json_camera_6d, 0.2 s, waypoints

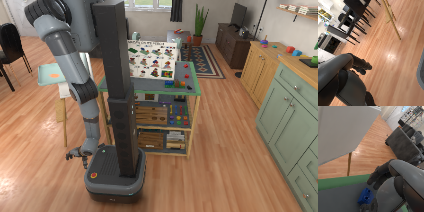R -400 -434 1749, -2 81 58, -66 -45 60, 43, tips 17 18 123, 26 77 125, 6 77 124, -13 40 66. L -473 328 1075, -22 86 46, 81 43 -40, 96, tips 17 13 122, 29 -106 123, 6 -107 125, -18 -107 121. Base. Camera 1520, 2 -81 -59
{"right": {"position": [-0.400, -0.434, 1.749], "rotation": [-0.752, 0.371, -0.545, -0.658, -0.449, 0.604], "gripper": 0.043, "thumb": [0.017, 0.018, 0.123], "index": [0.026, 0.077, 0.125], "middle": [0.006, 0.077, 0.124], "ring": [-0.013, 0.040, 0.066]}, "left": {"position": [-0.473, 0.328, 1.075], "rotation": [0.545, -0.283, 0.790, 0.808, 0.429, -0.404], "gripper": 0.096, "thumb": [0.017, 0.013, 0.122], "index": [0.029, -0.106, 0.123], "middle": [0.006, -0.107, 0.125], "ring": [-0.018, -0.107, 0.121]}, "base": [0.000, 0.000, 0.000]}

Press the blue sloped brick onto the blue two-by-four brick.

{"right": {"position": [-0.400, -0.424, 1.757], "rotation": [-0.753, 0.372, -0.543, -0.658, -0.451, 0.603], "gripper": 0.044, "thumb": [0.017, 0.015, 0.123], "index": [0.026, 0.078, 0.125], "middle": [0.006, 0.078, 0.124], "ring": [-0.013, 0.040, 0.066]}, "left": {"position": [-0.473, 0.328, 1.075], "rotation": [0.545, -0.282, 0.790, 0.808, 0.429, -0.404], "gripper": 0.096, "thumb": [0.017, 0.013, 0.122], "index": [0.029, -0.106, 0.123], "middle": [0.006, -0.107, 0.125], "ring": [-0.018, -0.107, 0.121]}, "base": [0.000, 0.000, 0.000]}
